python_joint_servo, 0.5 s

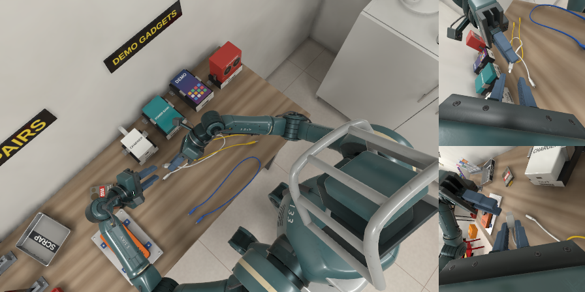R joints 46 3 -46 88 -121 67 27, 491 147 108, 17 79 -59, 53 -57 -62, 15. L joints 41 42 -23 83 -76 88 -129, 512 210 123, 4 -84 -54, -48 46 -75, 27. Torso joints 338. Base. Camera 170 222 1053, 25 -23 -94, -73 -69 -3
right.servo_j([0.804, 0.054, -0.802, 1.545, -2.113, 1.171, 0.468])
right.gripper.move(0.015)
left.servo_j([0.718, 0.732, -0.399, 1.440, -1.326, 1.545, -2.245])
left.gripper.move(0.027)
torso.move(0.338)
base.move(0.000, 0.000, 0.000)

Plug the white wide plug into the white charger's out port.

right.servo_j([0.877, -0.071, -1.009, 1.511, -2.671, 1.315, 0.913])
right.gripper.move(0.000)
left.servo_j([0.806, 0.748, -0.430, 1.219, -1.399, 1.561, -2.323])
